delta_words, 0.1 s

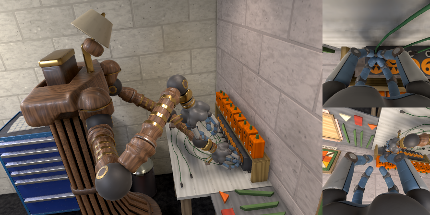R 147 574 863, 42 90 14, 38 -31 87, 35, tips 0 -28 179, 27 0 178, 0 27 178, -27 0 178. L 363 941 1078, 79 62 1, -45 56 70, 7, tips 0 17 176, 19 -1 177, 2 -9 172, -10 2 172. Base. Camera 986, -5 44 89, 99 10 0

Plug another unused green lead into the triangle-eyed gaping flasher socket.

R right 1 open 1t500500500i500500500m500500500r500500500 L right 11 down 1 away 4 tipaway 0 close 7t499487493i480508488m498511493r511498493 B500500500
